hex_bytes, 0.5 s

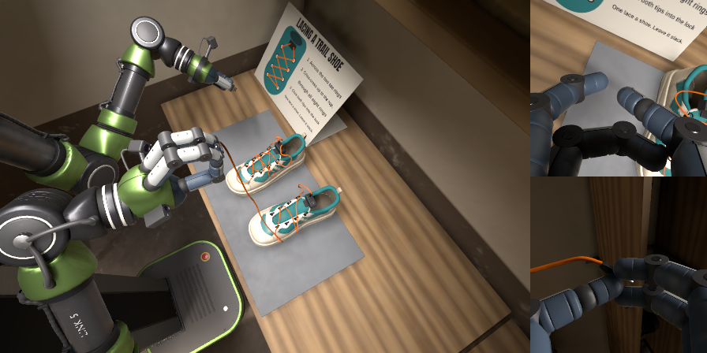R -55 266 162, 84 -40 38, -38 -92 -13, 0, tips 0 -6 128, 12 5 131, -12 3 129. L -102 559 547, 56 79 26, 66 -23 -72, 0, tips 0 8 145, 12 -17 147, -12 22 98. Base. Camera 800, 0 91 41, 100 0 0

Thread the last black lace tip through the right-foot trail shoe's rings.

BBB7D58577ECC4A6DFFFF800800800800800800800800800800800800800800800FFF800800800800800800800800800800800800
